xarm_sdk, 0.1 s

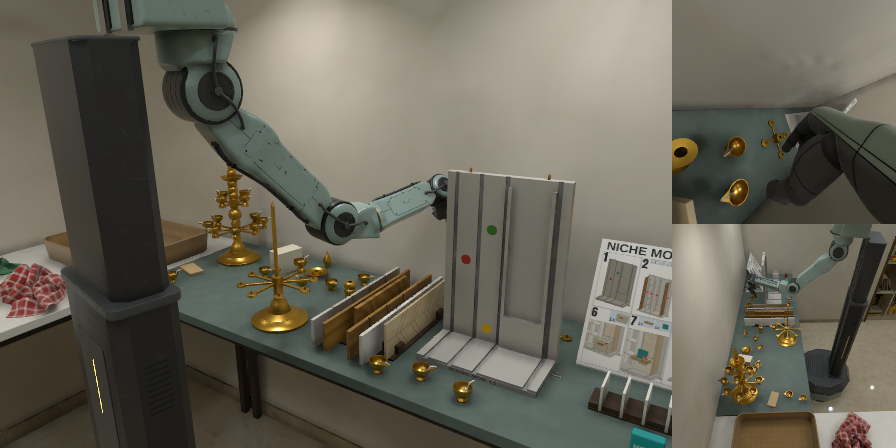R 741 -184 932, -24 -23 -94, 70 -72 0, 34, tips 19 19 149, 20 92 150, 8 53 89, -14 48 79. Base. Camera -402 -903 1484, 63 72 -29, 74 -67 -3
arm.set_servo_cartesian([740.7, -183.8, 932.2, -179.7, 19.2, 44.3])
arm.set_gripper_position(251)
arm.move_thumb(19.2, 19.4, 149.0)
arm.move_index(19.8, 92.3, 150.2)
arm.move_middle(8.0, 52.7, 89.2)
arm.move_ring(-13.6, 48.4, 79.4)
base.move(0.0, 0.0, 0.0)

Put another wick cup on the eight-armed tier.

arm.set_servo_cartesian([722.7, -167.4, 908.9, -180.0, 17.4, 54.5])
arm.set_gripper_position(250)
arm.move_thumb(19.3, 19.1, 149.0)
arm.move_index(19.8, 92.4, 150.3)
arm.move_middle(8.0, 52.5, 89.2)
arm.move_ring(-13.7, 48.6, 78.7)
